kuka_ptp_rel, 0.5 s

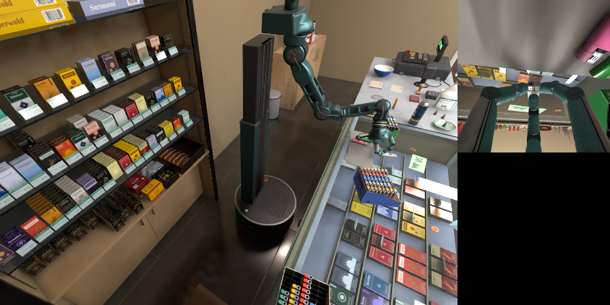R joints -8 28 85 -34 -102 -67, 608 16 1022, 45 10 -89, 24 94 23, 16, tips 0 -20 151, 18 10 152, -8 4 147. Torso joints 827. Base. Camera 386 -1114 1826, -41 62 -67, 86 51 -5

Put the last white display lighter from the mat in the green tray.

PTP_REL {A1 -1.07, A2 -3.24, A3 17.64, A4 11.72, A5 -0.46, A6 8.23}
GRIP(0.6)
